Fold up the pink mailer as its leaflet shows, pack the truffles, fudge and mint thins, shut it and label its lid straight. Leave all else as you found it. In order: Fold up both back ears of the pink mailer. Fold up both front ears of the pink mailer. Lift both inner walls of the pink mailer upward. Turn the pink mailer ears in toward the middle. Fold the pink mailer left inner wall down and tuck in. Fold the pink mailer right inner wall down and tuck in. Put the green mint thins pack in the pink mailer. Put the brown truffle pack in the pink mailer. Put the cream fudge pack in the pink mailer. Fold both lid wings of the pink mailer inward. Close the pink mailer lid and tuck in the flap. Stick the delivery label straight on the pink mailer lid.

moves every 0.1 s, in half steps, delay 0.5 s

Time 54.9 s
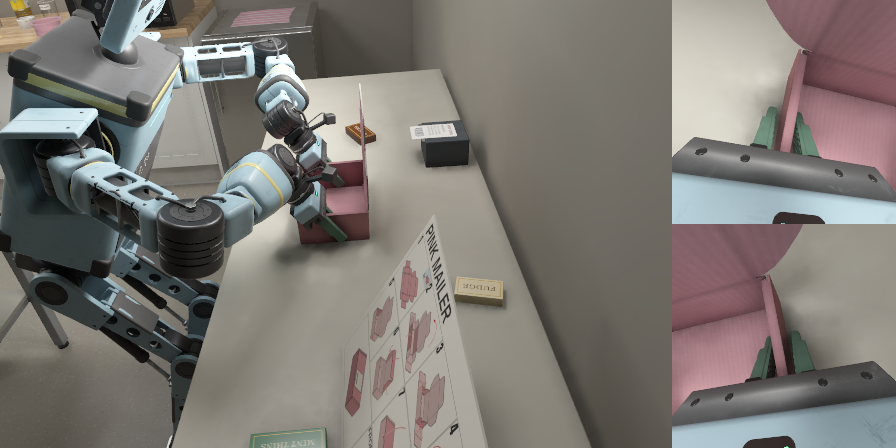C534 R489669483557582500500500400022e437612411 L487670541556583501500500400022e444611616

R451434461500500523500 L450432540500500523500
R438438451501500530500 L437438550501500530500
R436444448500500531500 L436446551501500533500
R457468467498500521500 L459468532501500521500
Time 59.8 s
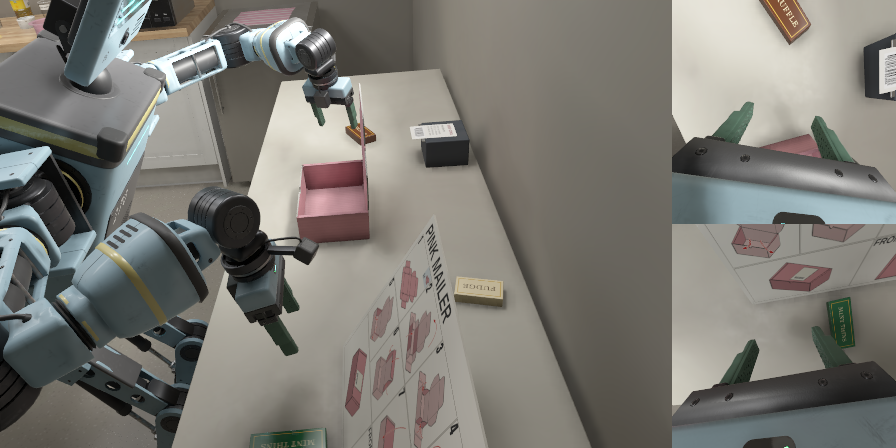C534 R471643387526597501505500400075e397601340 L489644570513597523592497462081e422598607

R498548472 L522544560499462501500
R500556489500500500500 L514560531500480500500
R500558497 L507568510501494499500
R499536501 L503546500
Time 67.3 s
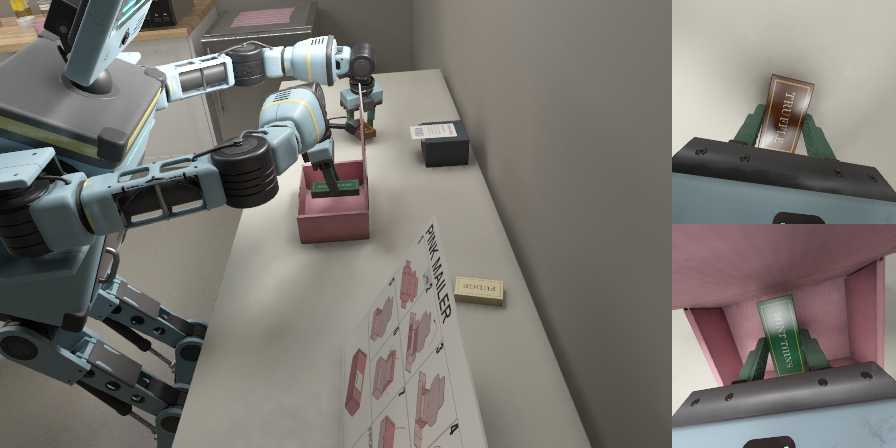C534 R486659513520598499501499400044e454601440 L501665611491598519591500542051e429609600

L449488410500562500500e467496532
L448492403500568500500e471494525
R500496500 L446494399500572500500e480496517
R500464500 L455496396500574503500e496500504
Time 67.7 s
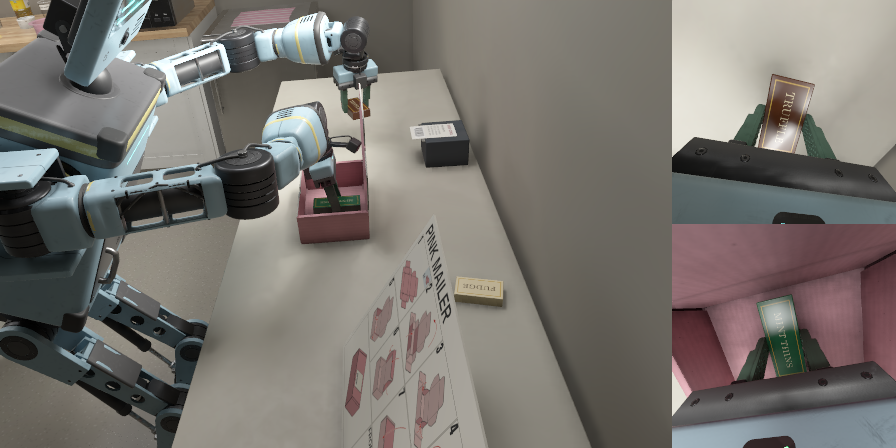C534 R486668513521598500501499400044e454607440 L498649605494598520596500528051e426600603

R500424500 L465500395500574503500e506496494
R499402496 L480502391500576500500
R500400489 L494500388499578499500
R495438452499502499500 L503510391500578503500
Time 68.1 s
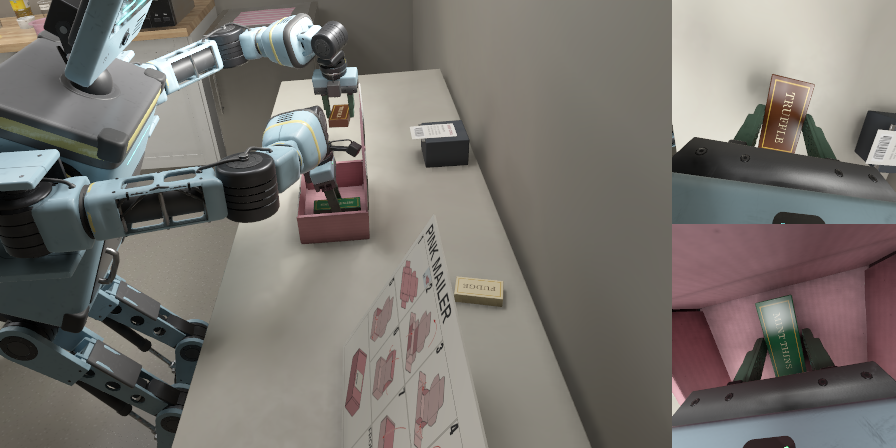C534 R486670513521598500501500400050e454608440 L488646585505598521598499481051e418599610

R493466412499506496500 L513502393499576501500
R490488384499506496500 L514506394500574500500e543498453
R489492377500506494500 L511510403500568500500
R488494375500508494500 L508528428500550500500
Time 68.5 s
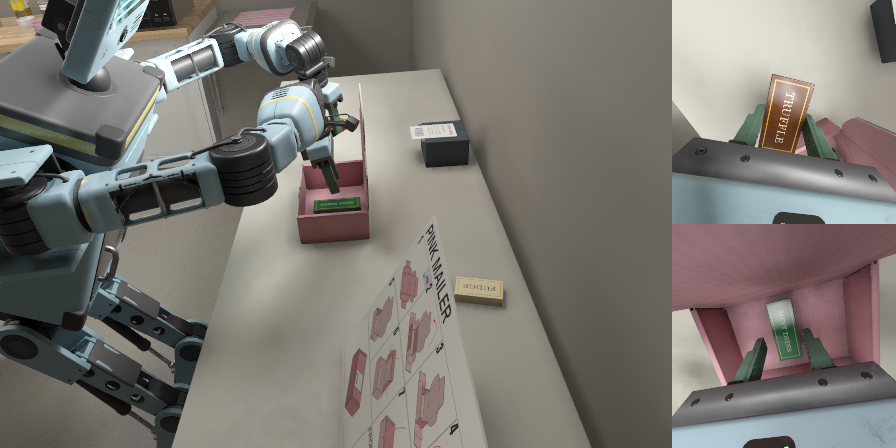C534 R486653512522598500501500400050e454600439 L481645561515598515571500430051e419598609

R488494375497508494500 L506552458500532500500
R496496381497506494500 L502576482500516500500
R507496390499506496530 L500582494
R534498406499506496500 L500566500e499526501
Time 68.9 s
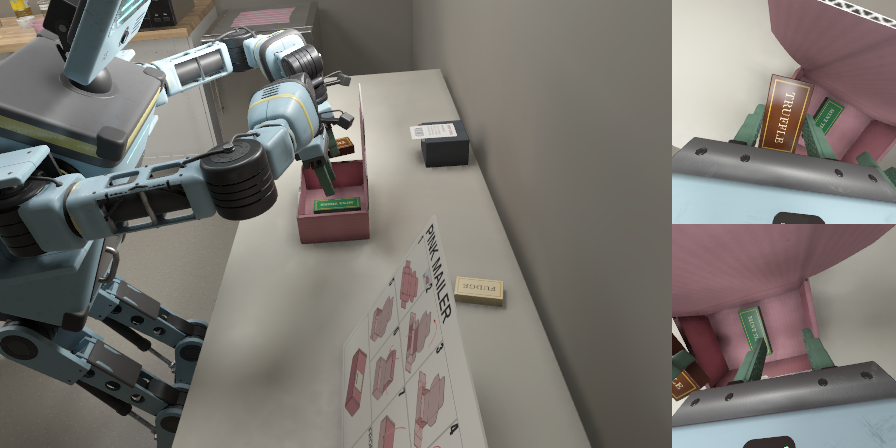C534 R485646492525597499498500400050e456594422 L484647538520598505522500402051e428599600

R559500423499506496500 L501542501
R587504440499506496500 L501528501
R608506453499506493500e500502500 L500526500500500500506
R615508461499506493500 L499518501
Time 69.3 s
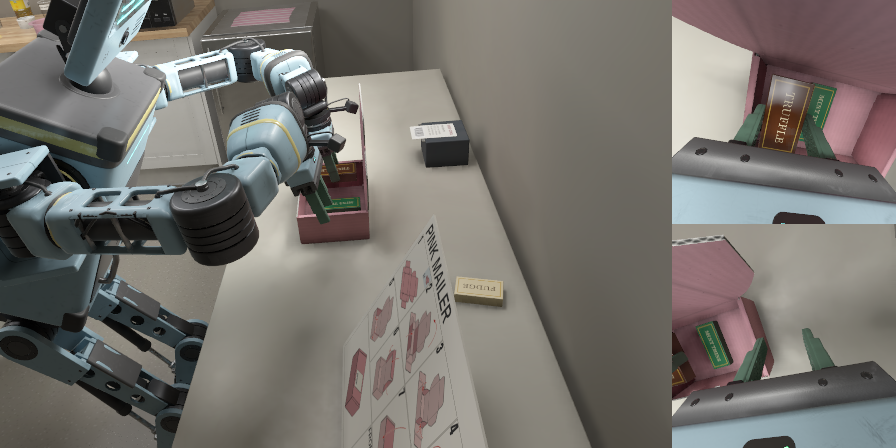C534 R483644466530595497492500400050e452594396 L485660529521598501500500400051e433605595

R618504463500506494500 L500508503
R621506463500506494500
R619506465499504493500 L501498501
R608508468499504493500 L500474500
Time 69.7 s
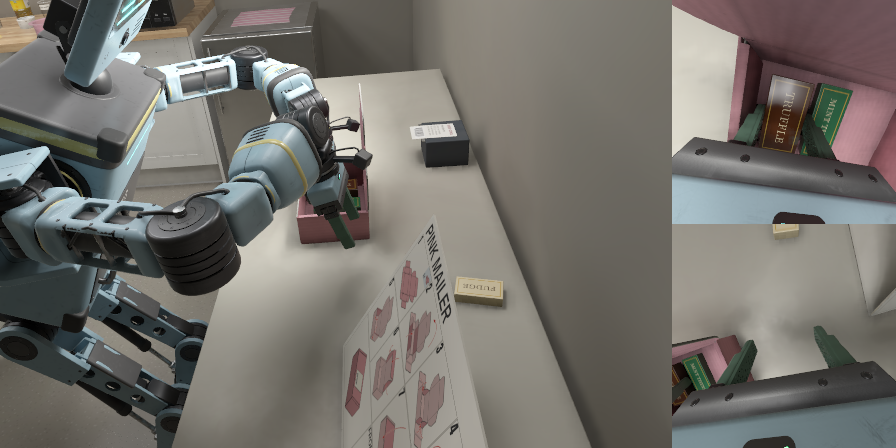C534 R498644450533594496488500401080e448595384 L485669529521598500501500400052e433609595

R594506473500504494500 L500442500
R584508477499504496500 L500424500497500500497
R574520481499504496500 L500418503496496501500
R561538485500502494500 L500418508494490503497e496460507
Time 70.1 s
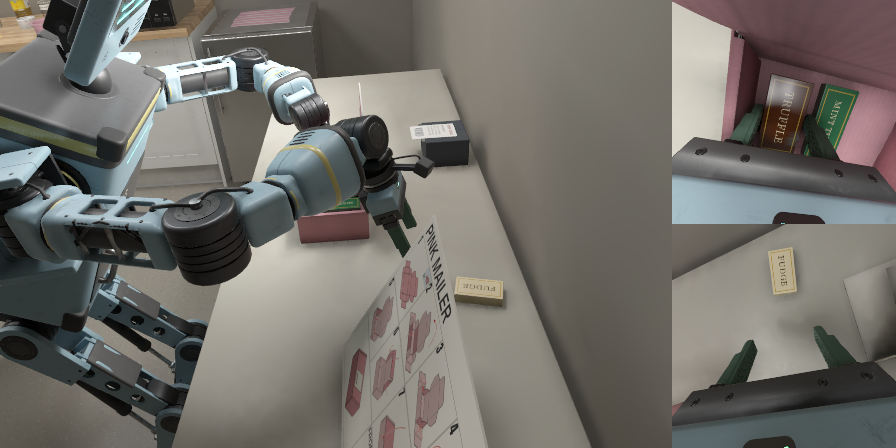C534 R524646442536593494483500401080e450597390 L485671529521598501501500400057e433610595

R538560491 L500436528483470508500e483470522
R516572499 L499462551470448515500
R504550504 L501476564463436519500
L501482564460432519500
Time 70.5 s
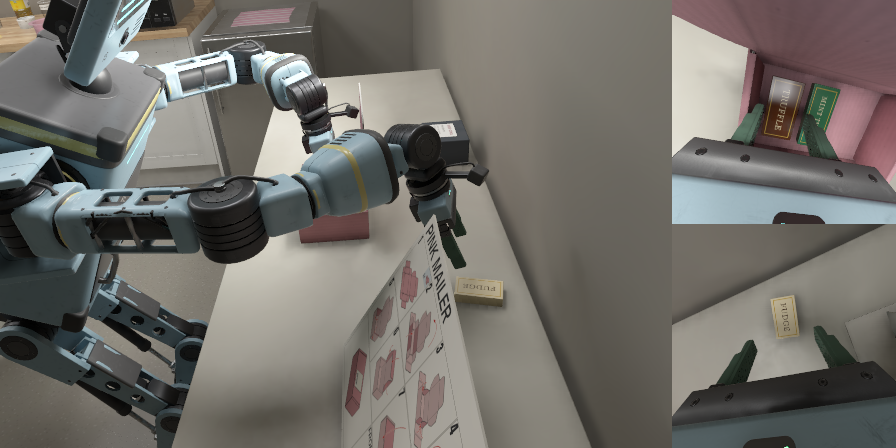C534 R544647435538592492480499402080e455599403 L485658529521598499501499400054e433606595

R500500503 L502480562462432518500
L503480564462434518497
L506480564462434518500
L506480564460432519500e443504542
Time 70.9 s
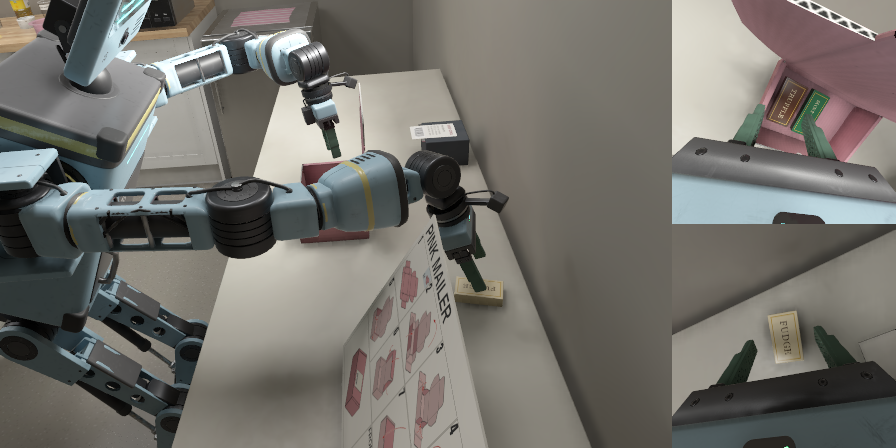C534 R551660433540591492480500402080e456606414 L485646537515598489530484406052e428601601

R500500500 L513478557460432519500e451498533
L521478547463436516500
L515488527477458511500
L507498510
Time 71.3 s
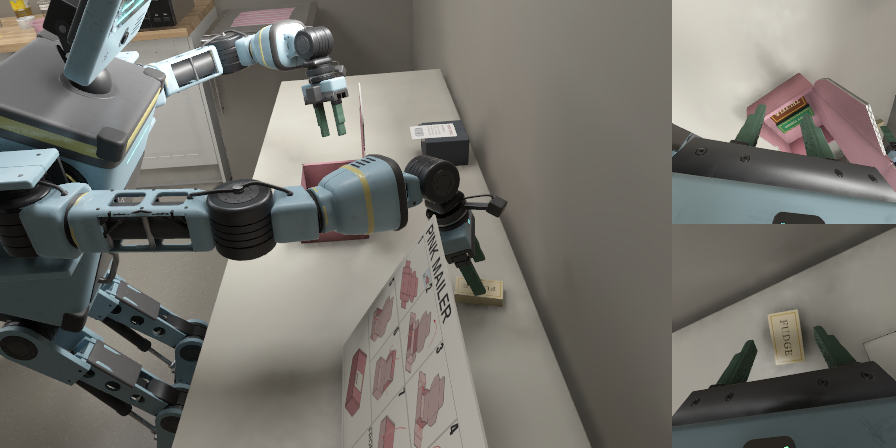C534 R551661433540591492480500402080e456607414 L486642551513593466575468441049e417604612

hold
hold
L499500499500500500500
hold
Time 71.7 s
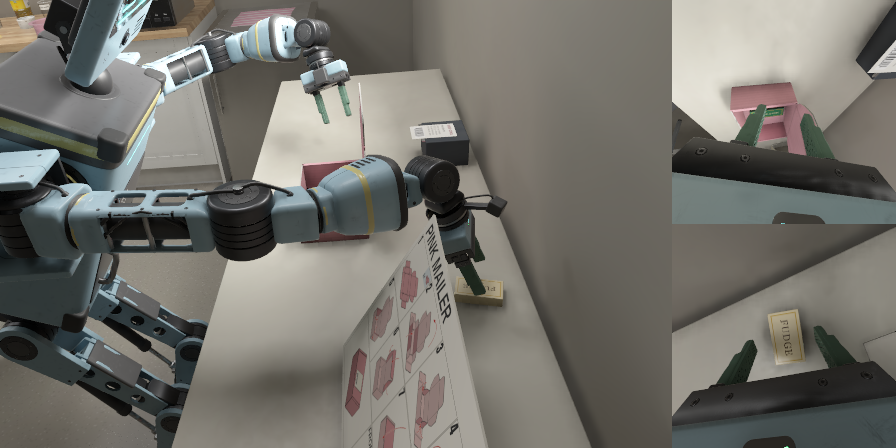C534 R551661433540591492480500402080e456607414 L489637563523583450595470493049e406605619

L511496503491488503500
L534490509476460510500
L554486509466440516500
L569486502462434518500
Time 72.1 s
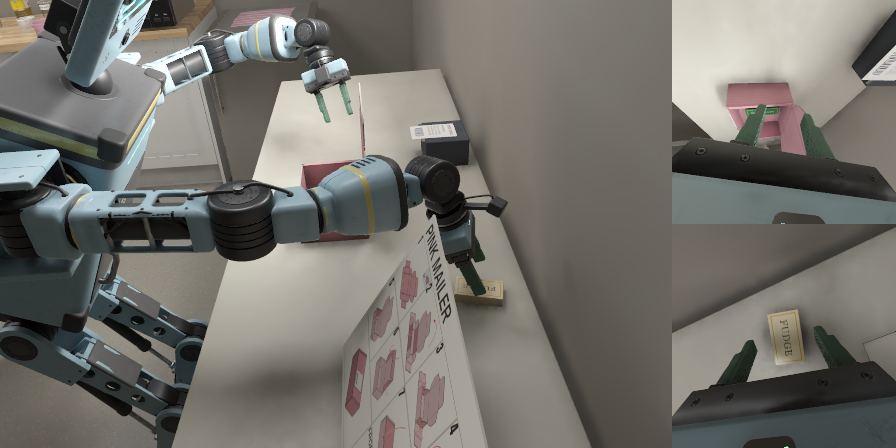C534 R551661433540591492480500402080e456607414 L489637563523583449596471496049e405605619

L579486493460432519500
L582488490460432519500
L567490491469446514500
L533496496484472507500e510496493
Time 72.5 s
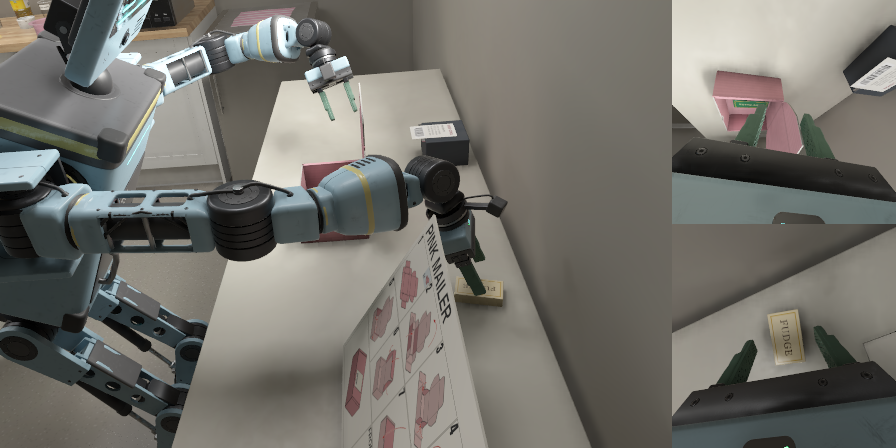C534 R551661433540591492480500402080e456607414 L494636565530578445595476519049e405606619

L508498500e500492500
hold
hold
R501520501500506500500
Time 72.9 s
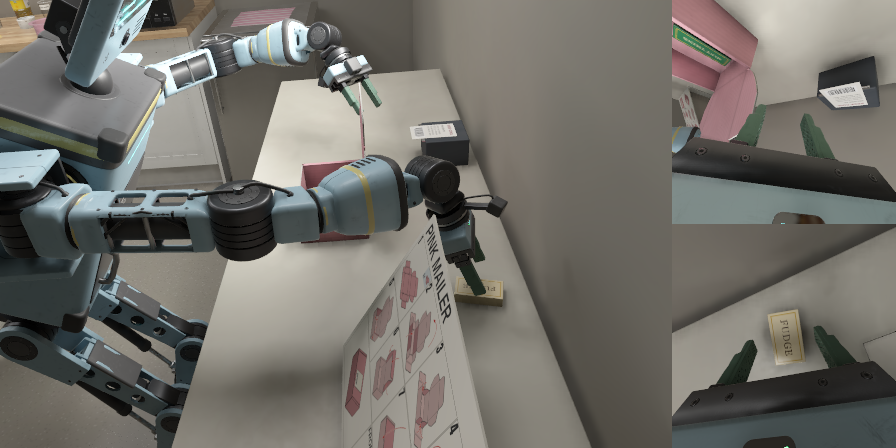C534 R551661433540591492480500402080e456607414 L511633564548567443575502566049e410608617

R500542503500510500497
R500544503500508500500
R501530499
R499516499500500500497
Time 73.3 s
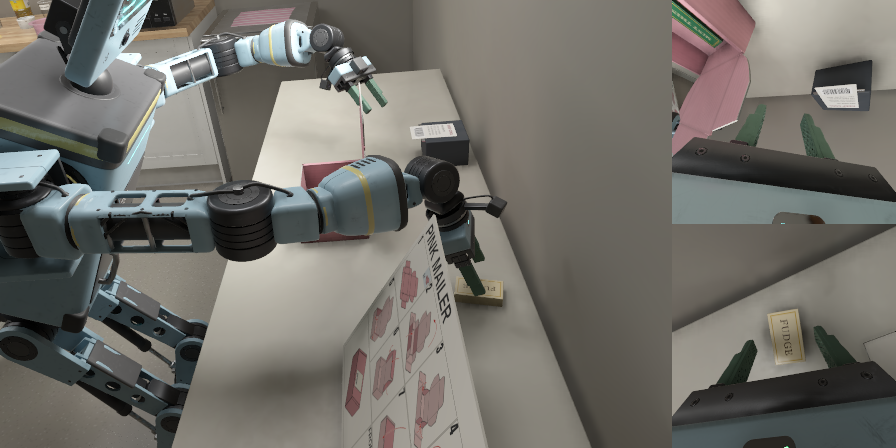C534 R551661434540591492480500402080e456607414 L513633563551565445570506571049e411607616

R499506501500500500500
R500502500500500500497
hold
R501500499500500500497
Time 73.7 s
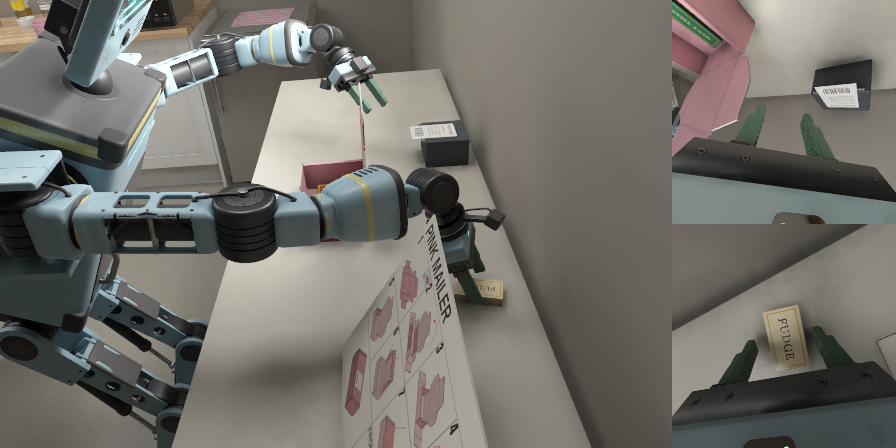C534 R551668434540591490475500403077e456611417 L513633563551565445570505571049e411607616

hold
R500498500500500500497
hold
R500500500500500500497
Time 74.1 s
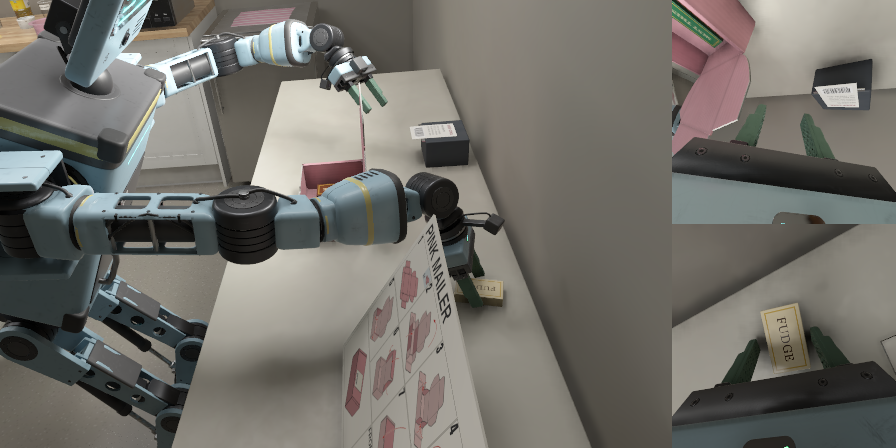C534 R551670434540591490475500403071e456612418 L513632563551565445570505571049e411607616

hold
R500500500500500500497
hold
R500500500500500500497
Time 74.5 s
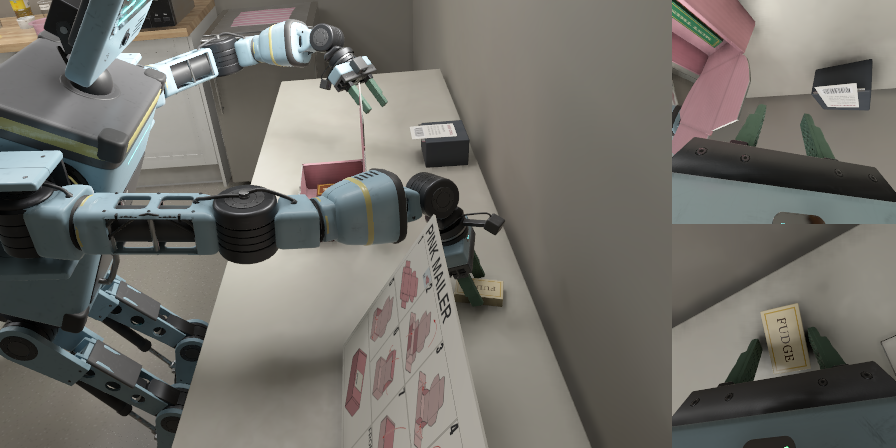C534 R551670434540591490475500403065e456612418 L513633563551565445570505571049e411607616

hold
R500500500500500500497
hold
R500500500500500500497
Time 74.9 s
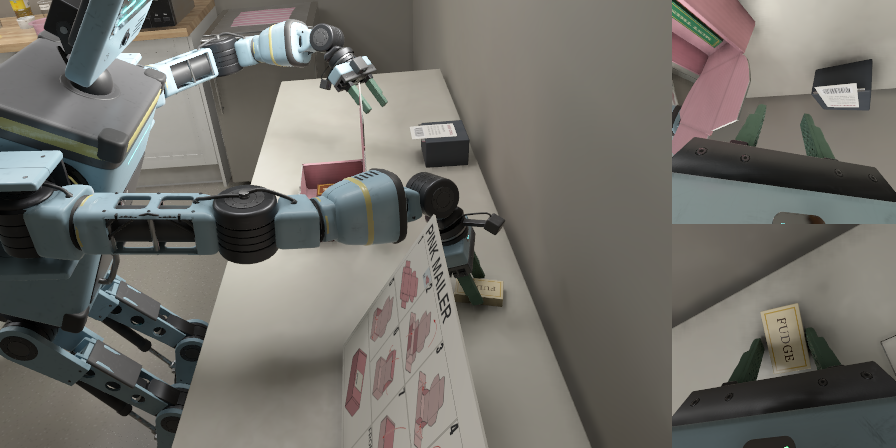C534 R551670434540591490475500403059e456612418 L513633563551565445570505571049e411607616

hold
R500500500500500500497
hold
hold
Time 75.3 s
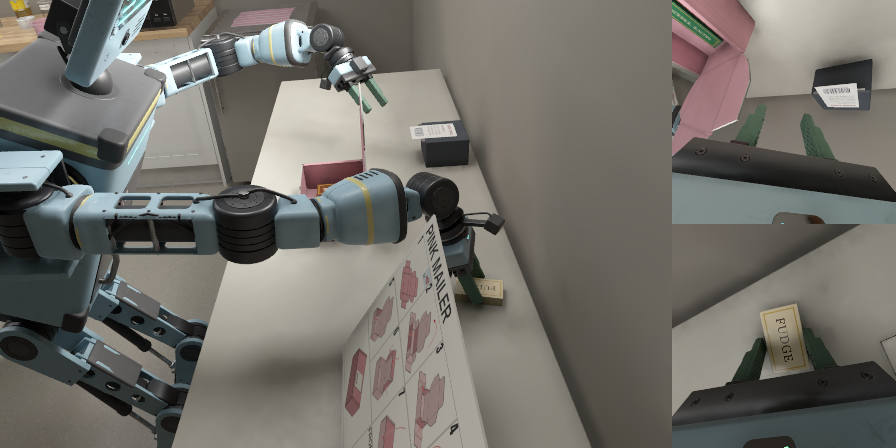C534 R551670434540591490475500403053e456612418 L513633563551565445570505571049e411607616

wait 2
R500456500
R500414503
R491398506
R476414510500498500500
R460440514
R445468518499496501500
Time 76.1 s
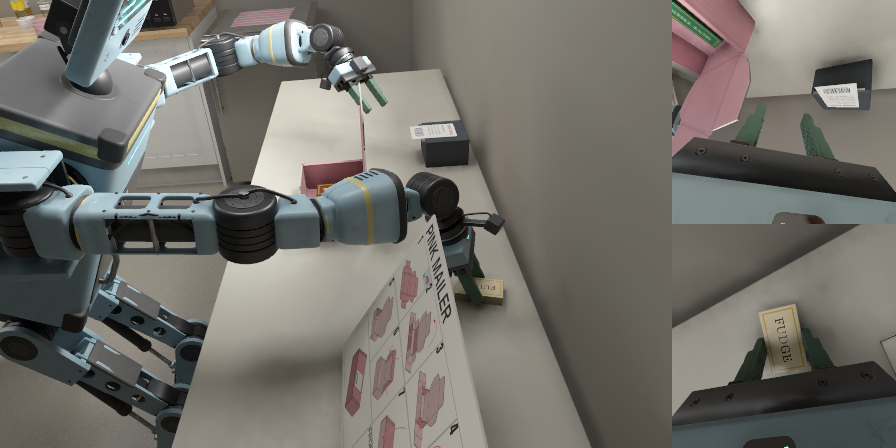C534 R551670434540591490475500403049e456612418 L513632563551565445570505571049e411607616

R430482520499494501500
R416488526501494501500
R403496530501496501500
R392498535500494500500
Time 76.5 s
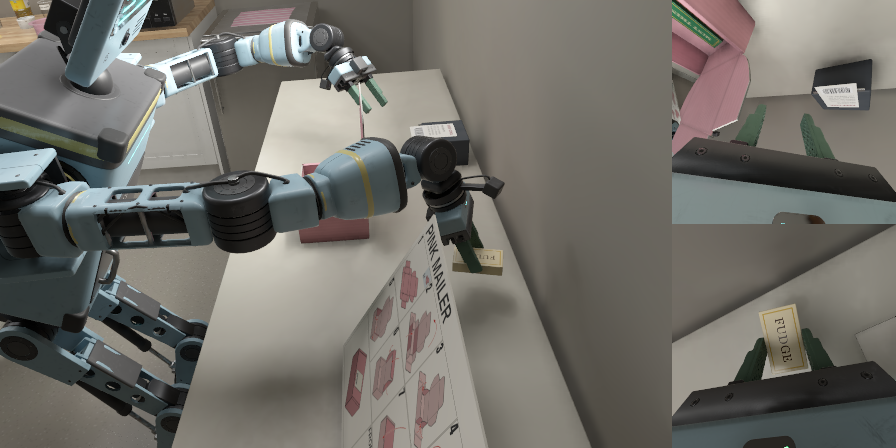C534 R549650435540591490475500403049e456602411 L513632563551565444570505571049e411607616

R382498539500492500500e479484453
R376498539500492503500
R375498541500492503500
R382498545500492503500
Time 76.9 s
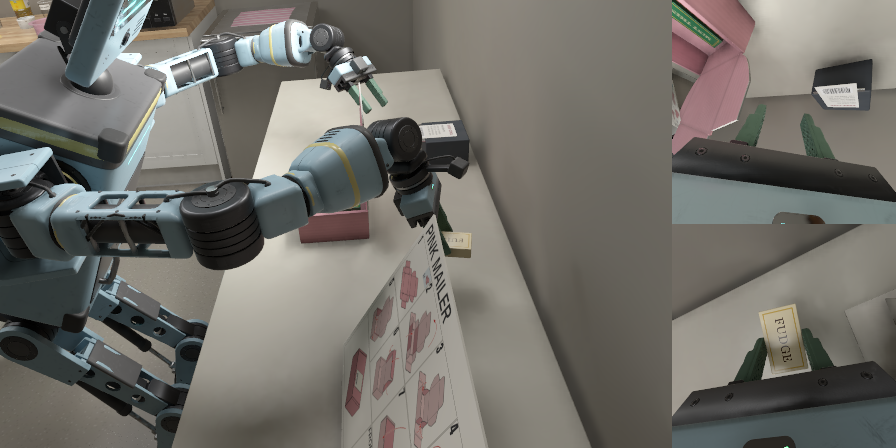C534 R534645440540591491479500402049e453598396 L513633563551565444570505571049e411607616

R390498551501492501500
R414500567501492501500
R444502585500492503500
R474506606500492503500
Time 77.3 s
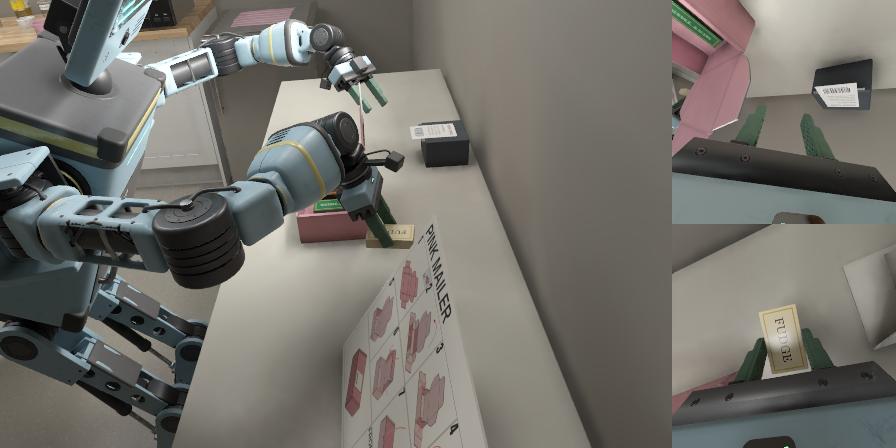C534 R509644447541591493484500401049e448595385 L513632563551565444570505571049e411607616

R500506620500492500500
R511506626500490500500e525494615
R514508623500490500500e517500615
R513528594500492500500e509514586
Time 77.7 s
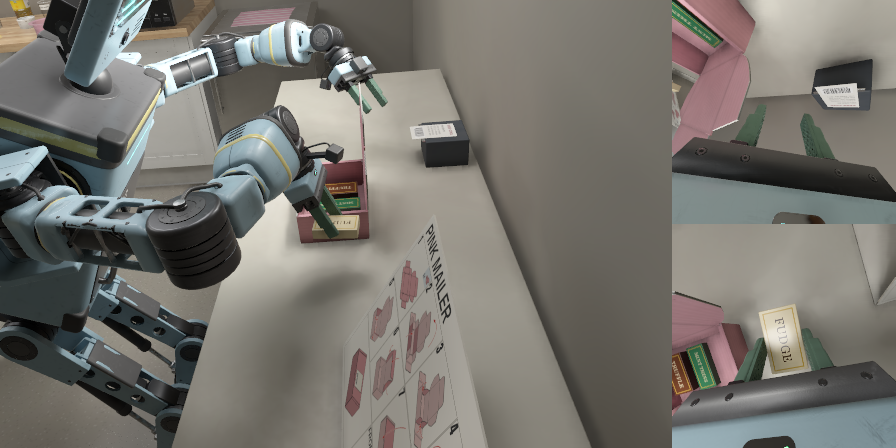C534 R486644459541591496490500401049e449594386 L513632563551565445570505571049e411607616

R508556560
R507574530
R503588509503498500500
R501570499
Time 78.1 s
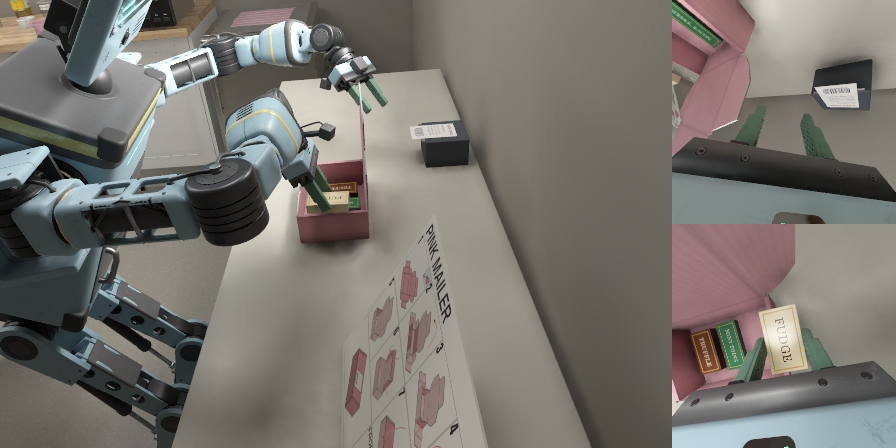C534 R484645484541591498496500400049e455593409 L513633563551566445570505571049e411606616

R500544497
R500528500
R500526500499500499506
R500518500
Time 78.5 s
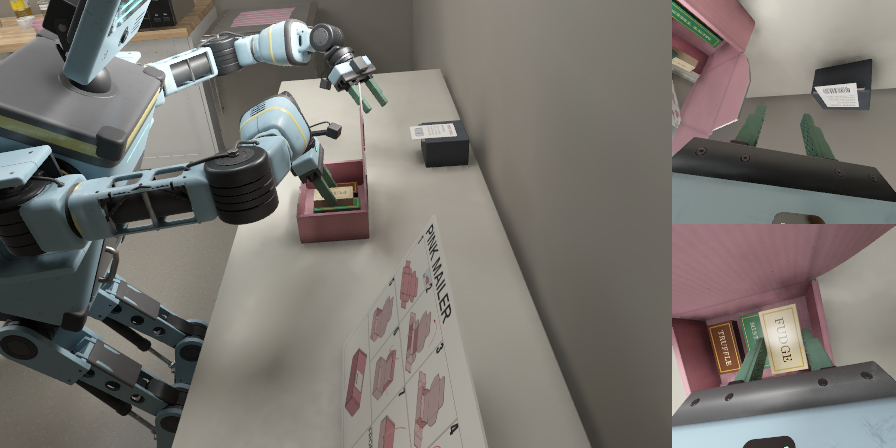C534 R486656498540591499500499400049e456599424 L513633563551566445570505571049e411606616

hold
R500500500
hold
hold
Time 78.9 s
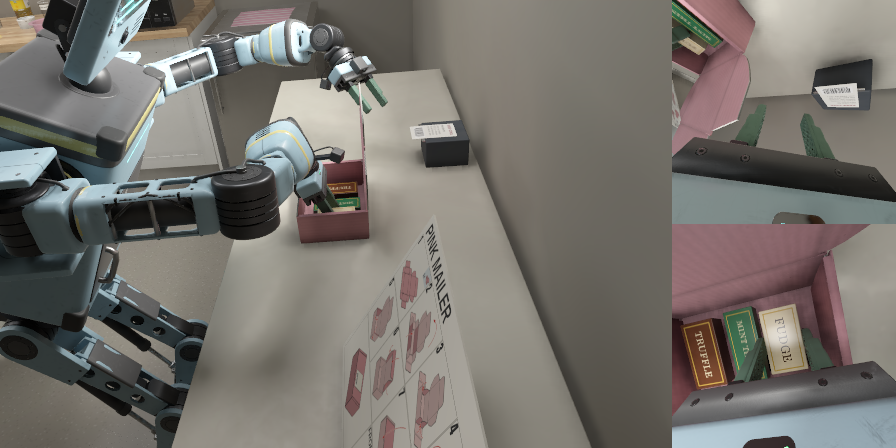C534 R486667498541591500500500400049e456605423 L513632563551565445570505571049e411606616

R500454500
R500408500501500501497
R499396496503504503500
R499410487507512504500
R500438466523532509500
R501464443538552516500
